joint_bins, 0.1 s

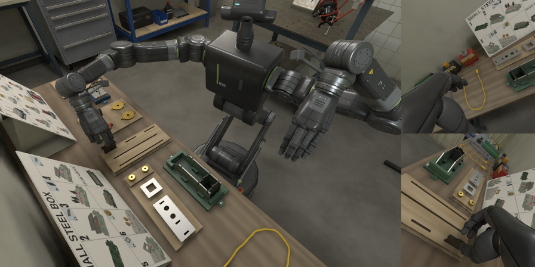R joints 98 42 -82 63 118 -78 -59, 597 -228 936, 0 1 -100, 19 98 1, 14, tips 15 33 124, 24 61 125, 7 61 126, -10 40 66, -21 39 59. L joints 152 75 -95 115 100 -99 41, 372 340 1158, 0 0 -100, -100 0 0, 96, tips 15 12 123, 21 -106 124, 4 -106 125, -13 -107 122, -28 -104 102. Torso joints 210. Base. Camera 837 361 1598, -55 -37 -75, -60 80 4

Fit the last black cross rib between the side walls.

127 128 128 128 128 128 128 35 128 128 128 128 128 128 128 128 128 128 128 128 128 128 128 128 128 128 128 128 128 128 255 128 128 128 128 128 128 128 128 128 128 128 128 128 128 128 128 128 128 128
